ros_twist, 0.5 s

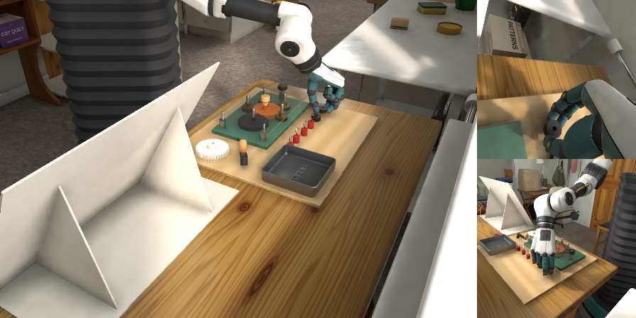R 556 -408 28, 0 0 -100, 96 28 0, 17, tips 15 32 124, 24 64 125, 6 63 125, -10 43 56, -22 41 51. Base. Camera 305 -1421 550, 3 83 -56, 100 -3 1

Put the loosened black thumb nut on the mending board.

twist: {linear: {x: -0.001, y: 0.001, z: -0.007}, angular: {x: 0.00, y: 0.00, z: 0.00}}
gripper: {position: 0.002}
thumb: {thumb_x: -0.001, thumb_y: -0.007, thumb_z: 0.005}
index: {index_x: 0.002, index_y: 0.004, index_z: 0.002}
middle: {middle_x: 0.001, middle_y: 0.002, middle_z: 0.001}
ring: {ring_x: 0.000, ring_y: 0.000, ring_z: 0.000}
little: {little_x: 0.000, little_y: 0.000, little_z: 0.000}
cmd_vel: {linear: {x: 0.000, y: 0.000}, angular: {z: 0.000}}
